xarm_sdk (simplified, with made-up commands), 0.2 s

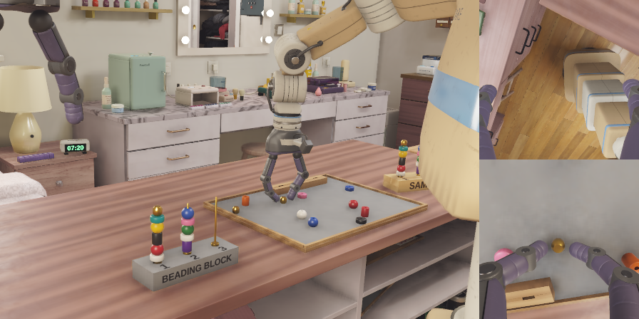R 418 -469 28, 0 0 -100, 68 73 0, 21, tips 0 -20 146, 0 18 146. L 454 280 307, 0 0 -100, 0 -100 0, 126, tips 0 75 146, 0 -74 147. Base. Camera 95 687 410, 34 -91 -25, -93 -36 4
right.set_servo_cartesian([418.3, -468.6, 27.9, 180.0, -0.2, 137.2])
right.set_gripper_position(143)
right.move_thumb(0.0, -19.7, 145.7)
right.move_index(0.0, 18.1, 146.3)
left.set_servo_cartesian([453.8, 279.8, 307.3, -179.9, 0.1, 0.0])
left.set_gripper_position(850)
left.move_thumb(0.0, 74.6, 146.0)
left.move_index(0.0, -74.0, 146.6)
base.move(0.0, 0.0, 0.0)

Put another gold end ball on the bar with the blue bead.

right.set_servo_cartesian([417.4, -468.5, 24.2, 180.0, 0.2, 137.9])
right.set_gripper_position(156)
right.move_thumb(0.0, -19.7, 145.8)
right.move_index(0.0, 20.0, 146.7)
left.set_servo_cartesian([453.6, 279.9, 307.3, -180.0, 0.1, 0.0])
